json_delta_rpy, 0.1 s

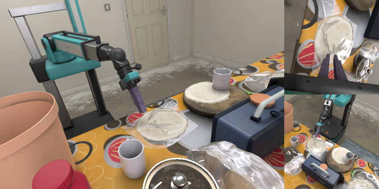R 763 223 815, 57 6 -82, 81 13 57, 14. Camera 1330 -21 1246, -79 35 -50, 47 87 -12

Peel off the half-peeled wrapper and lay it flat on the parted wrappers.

{"arm": {"position": {"x": -4.5, "y": 8.0, "z": -1.8}, "rotation": {"roll": -0.2, "pitch": 3.2, "yaw": 1.9}}}
